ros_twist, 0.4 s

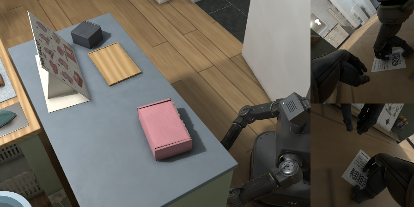R 503 -63 1, 0 1 -100, 99 -10 0, 24, tips 14 11 94, 14 59 91, 5 37 63, -8 34 55, -18 33 50. L 558 17 64, 15 -27 -95, -46 83 -31, 9, tips 13 -28 105, 18 -50 105, 3 -49 106, -10 -50 102, -23 -52 92. Base. Camera 454 1265 2089, 17 -64 -75, -98 -21 -5

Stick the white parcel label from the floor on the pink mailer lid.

right_twist: {linear: {x: 0.000, y: -0.002, z: 0.005}, angular: {x: 0.00, y: 0.00, z: 0.00}}
right_gripper: {position: 0.007}
right_thumb: {thumb_x: -0.004, thumb_y: -0.005, thumb_z: 0.003}
right_index: {index_x: 0.000, index_y: 0.000, index_z: 0.000}
right_middle: {middle_x: 0.000, middle_y: 0.000, middle_z: 0.000}
right_ring: {ring_x: 0.000, ring_y: 0.000, ring_z: 0.000}
right_little: {little_x: 0.000, little_y: 0.000, little_z: 0.000}
left_twist: {linear: {x: 0.000, y: 0.000, z: 0.000}, angular: {x: 0.00, y: 0.00, z: 0.00}}
left_gripper: {position: 0.009}
left_thumb: {thumb_x: 0.000, thumb_y: 0.000, thumb_z: 0.000}
left_index: {index_x: 0.000, index_y: 0.000, index_z: 0.000}
left_middle: {middle_x: 0.000, middle_y: 0.000, middle_z: 0.000}
left_ring: {ring_x: 0.000, ring_y: 0.000, ring_z: 0.000}
left_little: {little_x: 0.000, little_y: 0.000, little_z: 0.000}
cmd_vel: {linear: {x: 0.000, y: 0.000}, angular: {z: 0.000}}
